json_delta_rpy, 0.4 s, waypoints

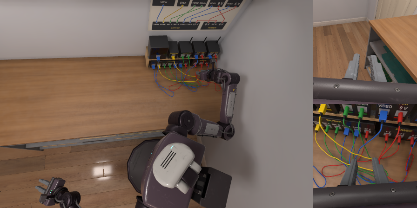R 30 -676 188, 43 -45 -79, -72 -70 1, 29. L 579 300 185, 90 8 -42, 9 -100 0, 21. Base. Camera 200 19 1149, 2 -34 -94, -92 -38 12

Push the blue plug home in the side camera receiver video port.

{"right": {"position": {"x": 1.9, "y": 3.5, "z": -0.6}, "rotation": {"roll": 0.2, "pitch": -0.1, "yaw": 0.4}}, "left": {"position": {"x": 0.2, "y": -0.9, "z": 0.2}, "rotation": {"roll": -0.1, "pitch": 0.4, "yaw": 0.1}}, "base": {"forward": -0.2, "left": -0.1, "turn_left": 0.0}}
